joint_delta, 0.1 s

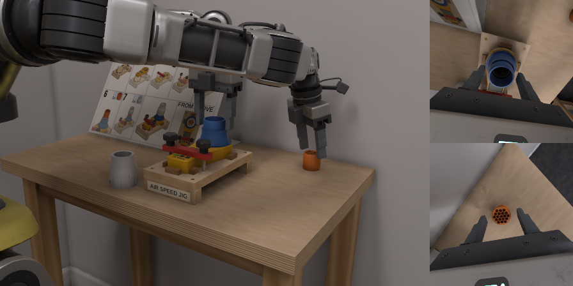R joints 77 33 -83 49 -108 76 54, 620 -331 51, 17 -12 -98, -59 -81 0, 65. L joints 89 -22 -93 44 -88 88 -114, 456 -160 124, 0 0 -100, 0 -100 0, 68. Torso joints 415. Base. Camera -337 -677 369, 80 52 -30, 55 -84 1

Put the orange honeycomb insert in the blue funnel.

R494497499493499492498500 L500500500500500501500500 B500500500
